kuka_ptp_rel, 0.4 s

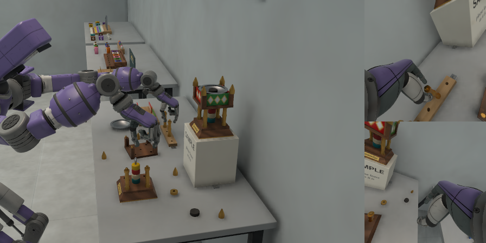R joints 130 30 -64 59 62 -84 27, 712 -221 285, 2 1 -100, 100 -5 2, 26, tips 15 19 125, 15 76 126, 6 44 75, -10 41 65. L joints 115 47 -74 51 79 -58 0, 706 398 103, 0 1 -100, -100 4 0, 17, tips 15 -24 125, 15 -69 126, 7 -43 74, -10 -40 66. Torso joints 337. Base. Camera 929 -1289 833, -9 91 -40, 99 11 2

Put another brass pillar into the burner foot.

R: PTP_REL {A1 0.00, A2 -0.03, A3 -0.01, A4 -0.05, A5 0.00, A6 0.01, A7 -0.02}
R: GRIP(25.9)
L: PTP_REL {A1 -0.41, A2 -0.14, A3 0.14, A4 -0.37, A5 0.20, A6 0.36, A7 -0.58}
L: GRIP(11.1)
L: SET_thumb({thumb_x -0.6, thumb_y -4.4, thumb_z 0.0})
L: SET_index({index_x 0.1, index_y 5.7, index_z 0.0})
